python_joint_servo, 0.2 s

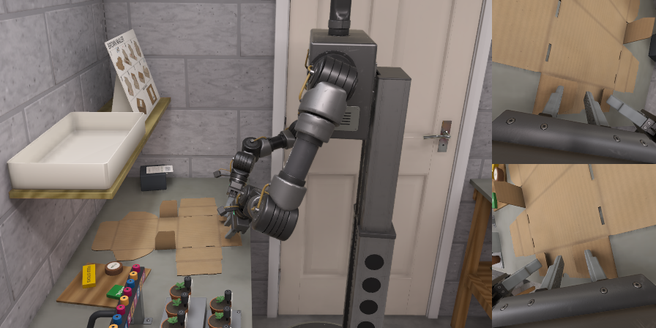R joints 7 21 -32 92 -47 -37 77, 410 -91 37, 26 54 -80, 20 -84 -50, 40. L joints 21 25 -82 99 5 -52 102, 382 29 37, 47 -36 -81, 20 -85 50, 40. Torso joints 938. Camera 141 1475 871, 11 -92 -37, -99 -13 1
right.servo_j([0.115, 0.374, -0.563, 1.612, -0.826, -0.642, 1.352])
right.gripper.move(0.040)
left.servo_j([0.361, 0.432, -1.432, 1.729, 0.084, -0.908, 1.780])
left.gripper.move(0.040)
torso.move(0.938)

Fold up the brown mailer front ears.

right.servo_j([0.113, 0.371, -0.565, 1.606, -0.819, -0.638, 1.342])
left.servo_j([0.359, 0.429, -1.434, 1.720, 0.090, -0.900, 1.776])
